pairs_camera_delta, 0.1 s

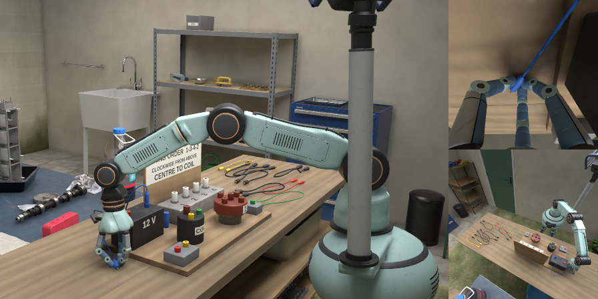R -294 313 1358, 7 99 13, 91 -12 39, 6, tips 0 -23 146, 5 1 147, -5 1 147. Base. Camera 1491, 3 -97 -24

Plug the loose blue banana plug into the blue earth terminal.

position x=+1 y=-14 z=-2 rotation rx=+0.2 ry=-0.1 rz=+0.5 grip=+14 thumb thumb_x=+0 thumb_y=+21 thumb_z=-10 index index_x=-28 index_y=-15 index_z=-23 middle middle_x=+28 middle_y=-15 middle_z=-23 | base forward=+0 left=+0 turn_left=+0.0
